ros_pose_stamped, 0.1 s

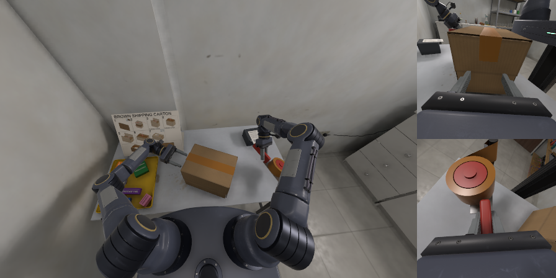R 465 -360 124, -66 -5 -75, -49 79 37, 22. L 473 139 116, -38 -90 -21, -92 39 1, 71. Base. Camera 50 -4 866, 61 -2 -79, -4 -100 0
right_pose: {position: {x: 0.4655, y: -0.3602, z: 0.1244}, orientation: {x: 0.310, y: -0.883, z: -0.091, w: 0.341}}
right_gripper: {position: 0.0219}
left_pose: {position: {x: 0.4729, y: 0.1391, z: 0.1164}, orientation: {x: 0.431, y: -0.646, z: 0.347, w: 0.526}}
left_gripper: {position: 0.0710}
base: {forward: 0.0000, left: 0.0000, turn_left: 0.000}

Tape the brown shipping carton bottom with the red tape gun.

right_pose: {position: {x: 0.4742, y: -0.3657, z: 0.1067}, orientation: {x: 0.210, y: -0.911, z: -0.014, w: 0.354}}
right_gripper: {position: 0.0000}
left_pose: {position: {x: 0.4732, y: 0.1392, z: 0.1164}, orientation: {x: 0.430, y: -0.648, z: 0.349, w: 0.523}}
